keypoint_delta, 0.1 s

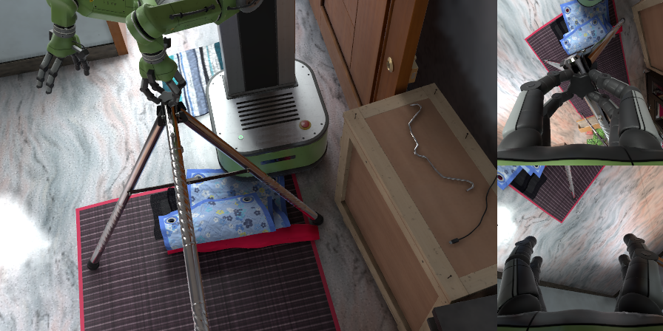R -626 1254 1152, -27 92 -27, -51 -38 -77, 126, tips 18 -74 147, 18 74 147, -18 74 147, -18 -74 147. L -299 1189 1009, 0 100 -3, 96 -1 -27, 22, tips 19 20 145, 18 -18 145, -18 -18 145, -18 21 146. Camera 2064, -5 84 55, 100 6 0

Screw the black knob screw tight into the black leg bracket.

R500500500 L499499500480500492522500508t500495499i500508497m500508497r500488496
